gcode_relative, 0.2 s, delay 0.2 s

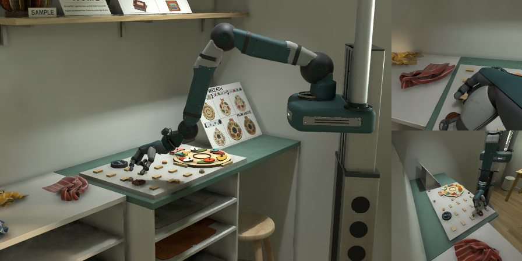R 691 87 77, 40 53 -74, 80 -60 0, 29, tips 15 16 124, 15 77 125, 6 43 74. Base. Camera 251 1897 676, 12 -96 -24, -99 -12 0

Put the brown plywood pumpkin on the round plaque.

G91 G1 X0.0 Y0.3 Z-14.2 A0.0 B0.0 C0.0 S32.7
